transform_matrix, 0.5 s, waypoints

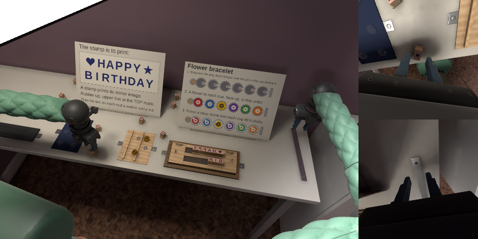R 841 -666 866, 0 0 -100, 12 -99 0, 36. L 518 180 860, 0 0 -100, -33 -94 0, 36. Camera 58 -281 1724, 62 13 -78, 24 -97 3
right matrix: 0.992 0.122 0.003 0.841 0.122 -0.992 0.003 -0.666 0.003 -0.003 -1.000 0.866; gripper: 0.036
left matrix: 0.944 -0.331 -0.001 0.518 -0.331 -0.944 0.004 0.180 -0.002 -0.003 -1.000 0.860; gripper: 0.036

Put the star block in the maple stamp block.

right matrix: 0.992 0.123 0.003 0.841 0.123 -0.992 0.003 -0.666 0.003 -0.003 -1.000 0.866
left matrix: 0.944 -0.329 0.001 0.519 -0.329 -0.944 0.002 0.181 0.000 -0.002 -1.000 0.827
